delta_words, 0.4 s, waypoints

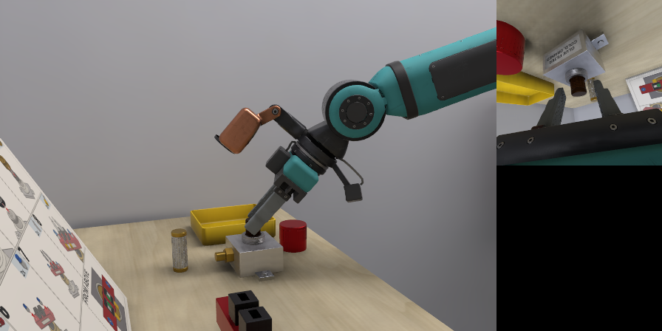R 7 225 715, -65 76 6, -9 1 -100, 46. Camera 301, 0 19 98, 100 2 0

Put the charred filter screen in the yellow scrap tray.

R left 2 down 4 away 1 tipleft 1 close 40
